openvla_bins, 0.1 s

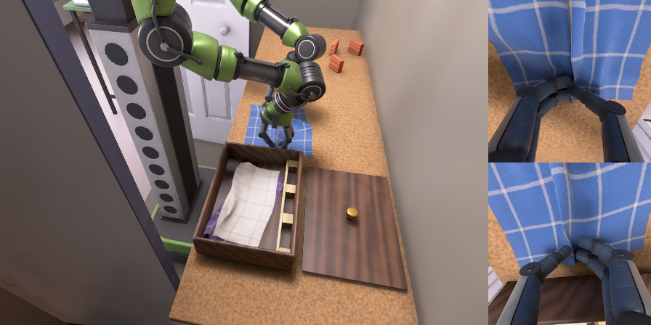R 92 -56 880, 1 67 74, 98 14 -14, 8, tips 0 -6 146, 12 21 146, -12 16 148. L 125 -192 1007, 1 67 74, -98 -14 14, 0, tips 0 7 141, 12 -7 144, -12 -6 144. Base. Camera 1451, 0 -67 -74

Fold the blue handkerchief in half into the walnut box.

128 128 128 128 128 128 1 128 128 127 128 126 128 128 126 127 128 128 128 128 128 128 0 128 127 128 128 129 128 128 129 128 128 128 128
